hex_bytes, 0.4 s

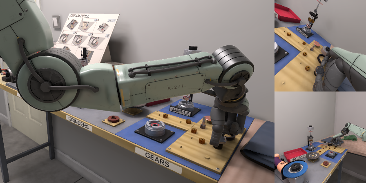R 249 301 535, 0 100 0, 60 0 80, 19, tips 22 29 129, 23 82 130, 8 53 89, -13 48 80. Base. Camera 324, 1 30 95, 100 -5 0

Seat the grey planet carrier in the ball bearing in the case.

800800800800800800F8380283A7F080A7D97F68007F77C78008017D5800800800
